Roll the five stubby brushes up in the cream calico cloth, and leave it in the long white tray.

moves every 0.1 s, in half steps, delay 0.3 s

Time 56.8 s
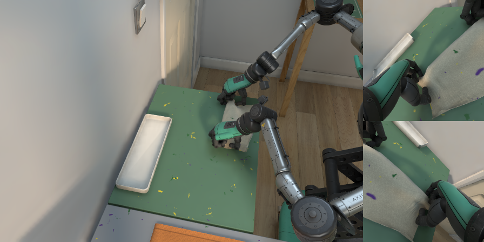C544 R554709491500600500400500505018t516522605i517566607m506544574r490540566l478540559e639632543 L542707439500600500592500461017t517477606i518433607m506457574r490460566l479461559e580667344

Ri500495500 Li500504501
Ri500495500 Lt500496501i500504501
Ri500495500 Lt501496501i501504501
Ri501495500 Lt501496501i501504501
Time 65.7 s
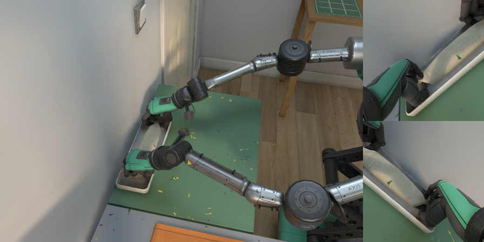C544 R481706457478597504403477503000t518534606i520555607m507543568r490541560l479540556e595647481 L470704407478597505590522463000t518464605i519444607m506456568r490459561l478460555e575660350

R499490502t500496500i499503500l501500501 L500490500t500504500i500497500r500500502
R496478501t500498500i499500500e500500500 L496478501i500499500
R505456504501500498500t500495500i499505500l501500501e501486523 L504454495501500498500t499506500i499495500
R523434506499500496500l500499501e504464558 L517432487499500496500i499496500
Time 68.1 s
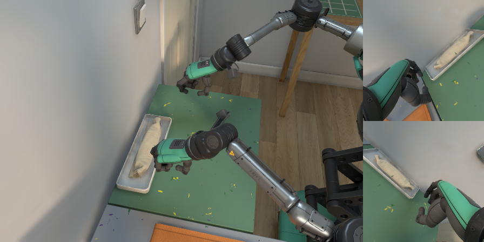C544 R514674464486599503401486503016t517525606i517569608m506543574r490540566l478539560e609627518 L497673387487599502592513463017t517476606i517431608m506457574r490460566l479461560e587647321

hold
hold
hold
hold
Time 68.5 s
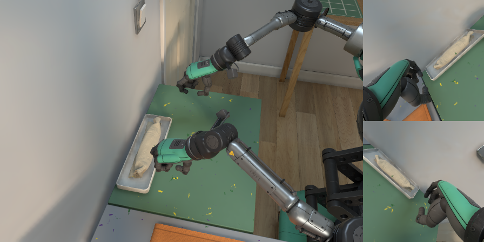C544 R514674464486599503401486503016t517525606i517569608m506543574r490540566l478539560e609627518 L497673387487599502592513463017t517476606i517431608m506457574r490460566l479461560e587647321

done
